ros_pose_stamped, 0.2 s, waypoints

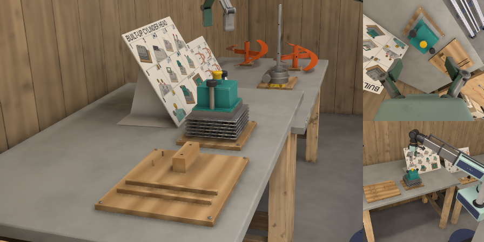R 562 447 273, 0 0 -100, -71 70 0, 96. Base. Camera 209 1633 446, 34 -88 -32, -94 -35 -4
pose: {position: {x: 0.5622, y: 0.4467, z: 0.2733}, orientation: {x: -0.387, y: 0.922, z: 0.000, w: 0.001}}
gripper: {position: 0.0960}
base: {forward: 0.0000, left: 0.0000, turn_left: 0.000}

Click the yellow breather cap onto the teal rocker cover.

pose: {position: {x: 0.5622, y: 0.4467, z: 0.2853}, orientation: {x: -0.387, y: 0.922, z: -0.003, w: -0.005}}
gripper: {position: 0.0955}
base: {forward: -0.0001, left: 0.0000, turn_left: 0.000}
